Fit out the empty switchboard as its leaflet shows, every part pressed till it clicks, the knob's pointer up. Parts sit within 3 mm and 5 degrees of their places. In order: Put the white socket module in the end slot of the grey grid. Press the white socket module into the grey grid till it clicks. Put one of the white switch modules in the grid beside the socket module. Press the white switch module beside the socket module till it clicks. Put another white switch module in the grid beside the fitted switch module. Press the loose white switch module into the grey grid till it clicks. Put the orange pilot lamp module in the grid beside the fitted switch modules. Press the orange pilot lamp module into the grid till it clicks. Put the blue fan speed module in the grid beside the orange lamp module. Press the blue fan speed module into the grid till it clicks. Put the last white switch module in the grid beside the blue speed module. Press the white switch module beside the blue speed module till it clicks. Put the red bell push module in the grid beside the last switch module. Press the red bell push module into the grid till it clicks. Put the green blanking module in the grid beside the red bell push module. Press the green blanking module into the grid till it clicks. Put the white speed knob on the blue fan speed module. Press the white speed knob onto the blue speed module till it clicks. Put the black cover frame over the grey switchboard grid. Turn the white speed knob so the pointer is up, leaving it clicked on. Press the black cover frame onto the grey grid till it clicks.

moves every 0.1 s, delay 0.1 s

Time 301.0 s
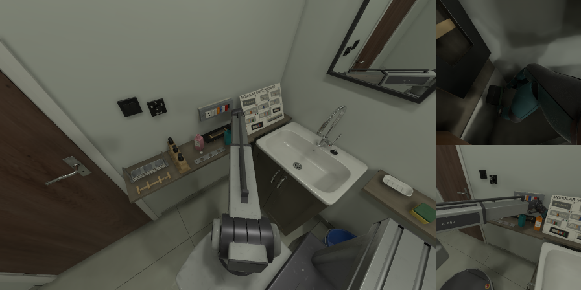C546 R547684492555581520464502593027t515516622i515580623m506536587r492531578l481532571e529637432

R496504496501492500500
R497504497500493501500
R497503498500493501500
R498504499500494500500
R500504500500495500500
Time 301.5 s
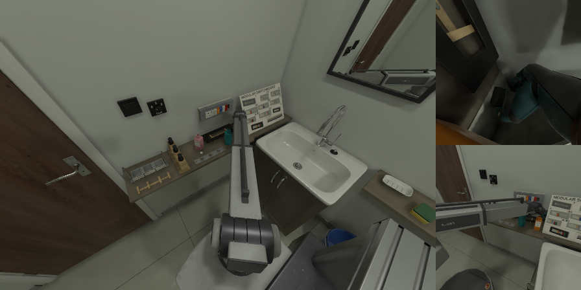C546 R545685490551581528451501587033t515512622i515583623m506536587r492531578l481532571e532639429

R501505501
R502505501
R502505502
R501504502
R501503501
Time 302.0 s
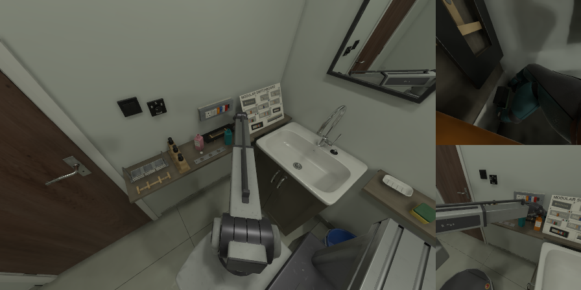C546 R546688491550581530447501585033t515512622i515583623m506536587r492531578l481532571e534641429

hold
R500501500
hold
hold
R499502500t500501500i500499500
R499503500i500496500
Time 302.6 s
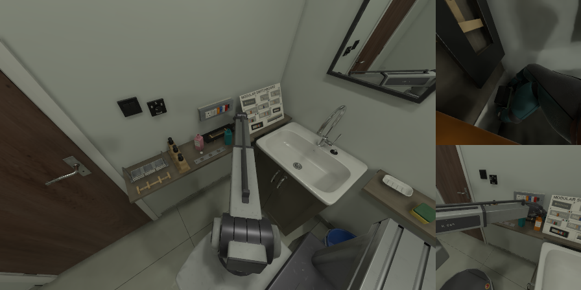C546 R546689491550581530447501585033t515512622i515583623m506536587r492531578l481532571e534642429

R499503500t500504500i500493500
Rt500504500i500493500
R499502501i500494500
Rt500502500i500495500
Rt500502500
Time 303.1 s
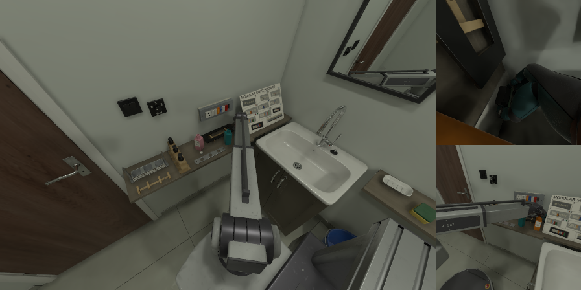C546 R546689491550582529447502585024t515516622i515574623m506536587r492531578l481532571e534642430

Rt500498500i500501500
Rt500505499i500494499m500499498r500500498l501500499
Rt501513497i501486498m500498496r500499496l502499496
Rt501520495i502480496m500498496
Rm500498496r500499496l502499496
Rt501518496i503480496m500498496r500499496l502499496
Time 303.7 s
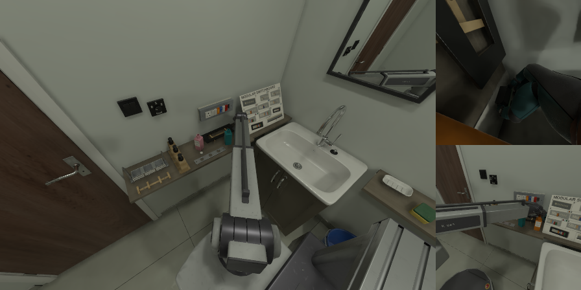C546 R546689491550582529447502585020t516518621i515571623m506535584r492531575l483531567e534642430

Rm500498496r500499496l501499496
Rm500499496r500499496l501499496
Ri502481496m500499496r500499496l501500497
Rm501499496r500499496l501500497
R499500499m501499496r500499496
R498498499m500499496r500499496l500500498
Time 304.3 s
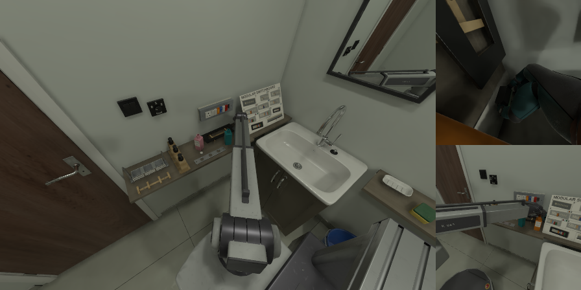C546 R546689491550581529447502585018t515519621i516571623m507532577r492529569l484530560e534642430

R498496499
R497493498m500500497r500500497l500501499
R495492497
R493491497
R492491496m500501498r500501498
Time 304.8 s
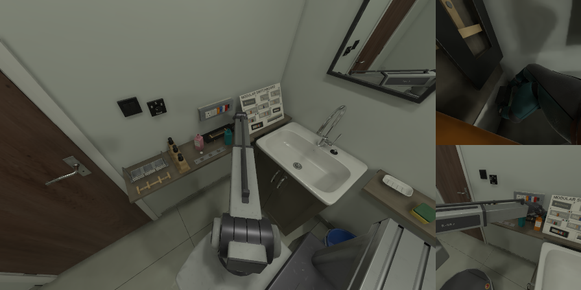C546 R545687490550581530447501585018t515519621i516571623m507532572r492528566l483531557e533640428

R492490495
R492491496
R493493497
R495496498
R497498498
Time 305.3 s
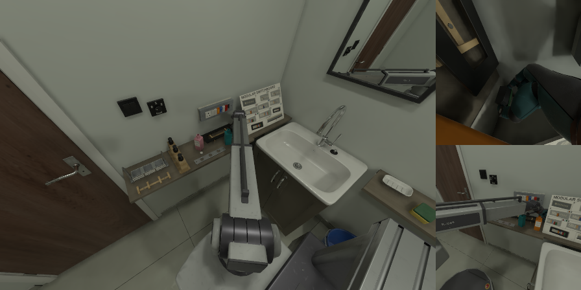C546 R541682488550581530447501585018t515519621i516571623m507532570r492529565l483531557e530636426

hold
hold
hold
R498490497502500500500
R497481493504499499500
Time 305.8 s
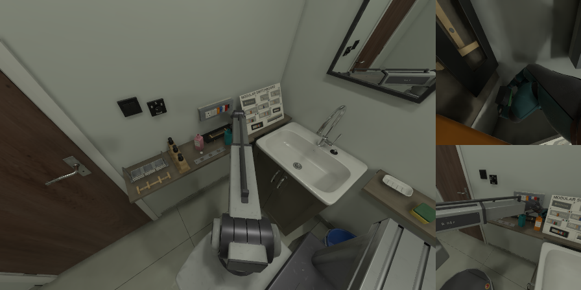C546 R540681487550581531447500585018t515519621i516571623m507532570r492529565l483531557e529636425

R499477489506498497500
R501478488508497495500
R499477487509497496500
R495476487509498497500
R491474486506500499500
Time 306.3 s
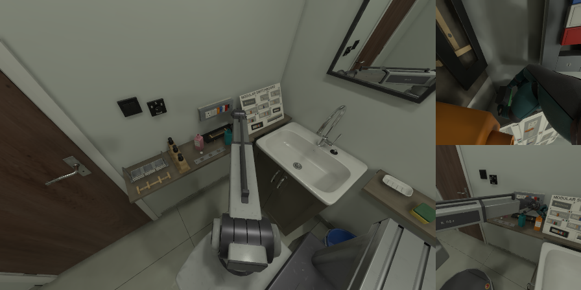C546 R540669481553573543444492582018t515519621i516571623m507532570r492529565l483531557e528630415

R488473485503501502500
R487474483501502504500
R487476481500503506500
R487479479499504507500
R488484478497505508500
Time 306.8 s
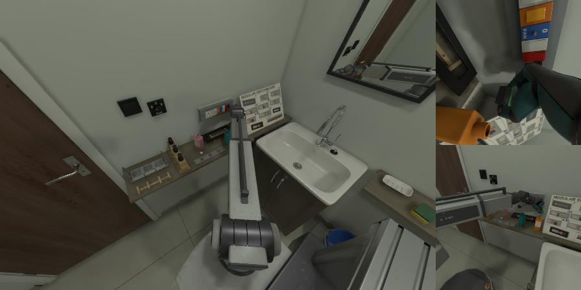C546 R534655472549575545447485584018t515519621i516571623m507532570r492529565l483531557e524620404

R490489477496507508500
R492495478495508509500
R493498480494508509500
R492500482494508508500
R490501484495509508500
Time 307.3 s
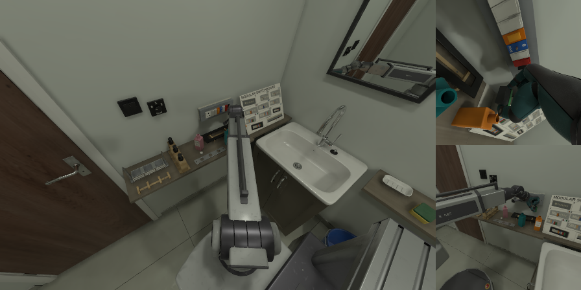C546 R529652460542585532461485591018t515519621i516571623m507532570r492529565l483531557e520613395

R488500485495509508500
R486497487495509508500
R484496488496510508500
R483496489496510508500
R484496489496510508500
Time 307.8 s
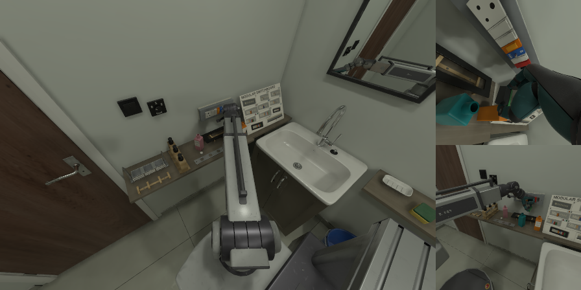C546 R522651452533593519480487597018t515519621i516571623m507532570r492529565l483531557e514609391

R485497489496510508500
R486499489496511507500
R488501490496511506500
R489503490496511506500
R490505490496511506500
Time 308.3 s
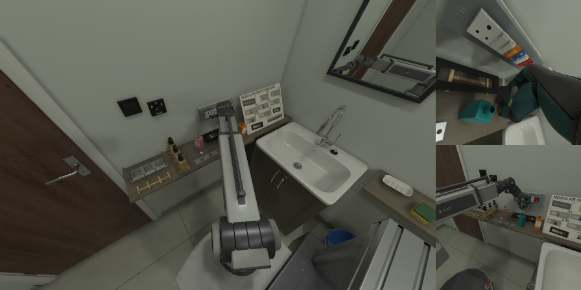C546 R514650445523597507501493600018t515519621i516571623m507532570r492529565l483531557e508606389

R491506490496511505500
R490507491496512504500
R489507492496512504500
R489507493497512504500
R488506493497512503500
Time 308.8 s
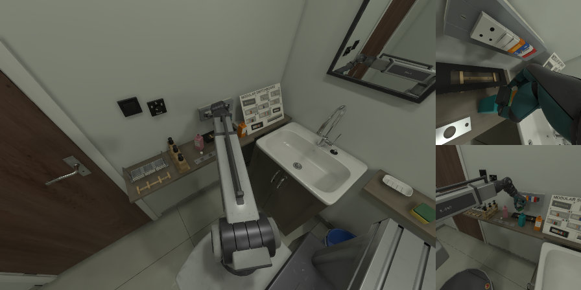C546 R509654440514599497523500597018t515519621i516571623m507532570r492529565l483531557e502606389

R488506494497512503500
R488507494496513502500
R489508494496513501500
R490508494497513501500
R492509494497512501500
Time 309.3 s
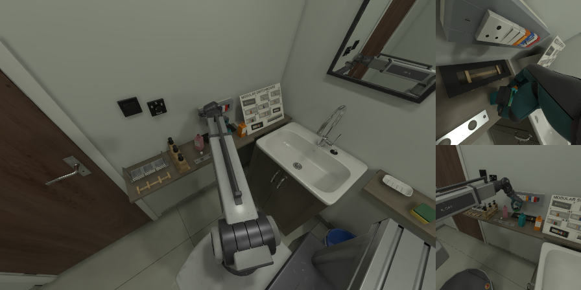C546 R503657436509599489545506589018t515519621i516571623m507532570r492529565l483531557e494608390

R493511494497512500500
R494512494497513499500
R494513494497513499500
R493514495497513498500
R492515496497513498500
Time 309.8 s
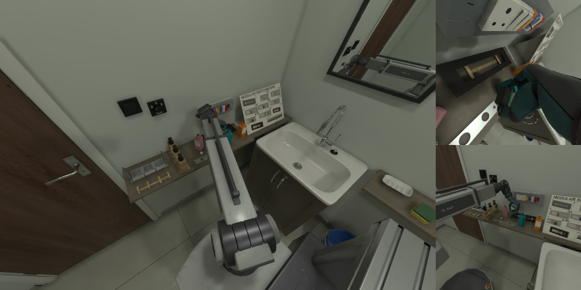C546 R499664432505598482565510576018t515519621i516571623m507532570r492529565l483531557e487612393

R490516497497512498500
R489517498497512497500
R489519499498512496500
R490522499497512496500
R493526500497511495500
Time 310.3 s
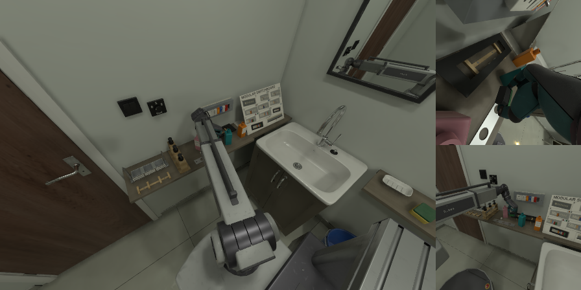C546 R494673430506597477581509559018t515519621i516571623m507532570r492529565l483531557e478620398

R495530501496509495500
R497529501496506496500
R499524501496504497500
R500514501
R500505501
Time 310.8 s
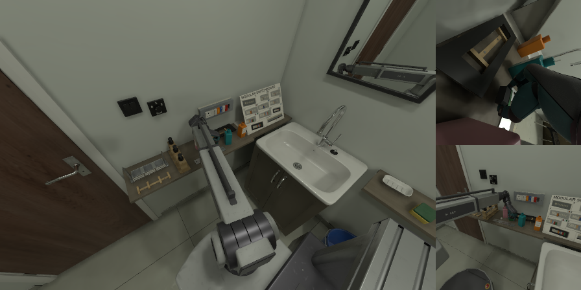C546 R493687430510595470588506547018t515519621i516571623m507532570r492529565l483531557e472633404

hold
hold
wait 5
R500502501
R500504501
R500505500
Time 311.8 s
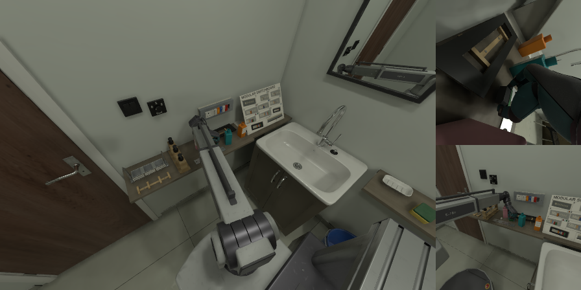C546 R493687430510595470588506547018t515519621i516571623m507532570r492529565l483531557e472634405

R500504500
R500503501
R500503501t501513498i501485498
Rt500505499i500495499
R500502500t500499500i500501500r500500501
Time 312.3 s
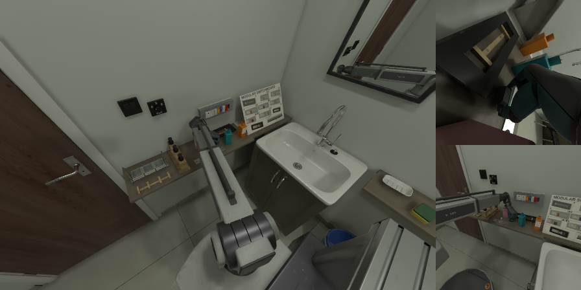C546 R493689430510595470588506547018t516518621i516571623m507532570r492529565l483531557e472636405

Rr500500501
Ri501501500r500500499
Rt500499500r500500499
Rt500497500i500503500
Rt500495500i500507500m500500505r500500503l500500502
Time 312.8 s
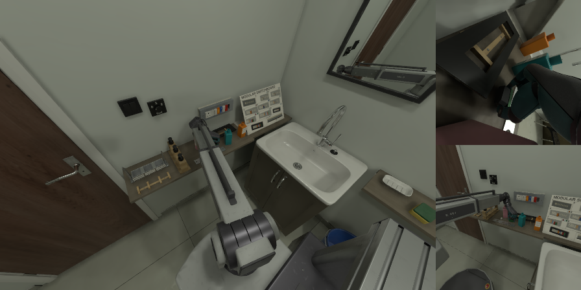C546 R493690430510595470588506547021t515516622i516573623m507532570r493529565l483531557e472636405

Rt500497500i500510500m500502509r499500503l499500505
Rt499500500i500510500m499502509r499502509l499501510
R500500501i499508500m499503509
R500497501m499502508r499502506l500501503
R500493500i499499500m500502506r500501503l500501502
